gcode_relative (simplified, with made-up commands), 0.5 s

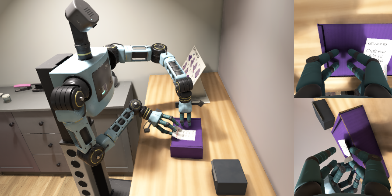R 429 1 956, 88 -14 -45, -35 44 -83, 31, tips 18 -24 131, 19 24 131, -19 23 131, -19 -23 131. L 485 92 931, 4 -1 -100, 1 -100 1, 20, tips 19 19 130, 19 -17 129, -19 -17 129, -19 18 129. Base. Camera 526 -848 1643, -21 84 -51, 98 19 -9

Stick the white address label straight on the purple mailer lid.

T1 G91 G1 X9.8 Y-0.3 Z-1.0 A4.0 B3.5 C15.8 S31.2
T2 G91 G1 X-0.1 Y-0.4 Z0.1 A0.0 B0.0 C0.0 S28.4
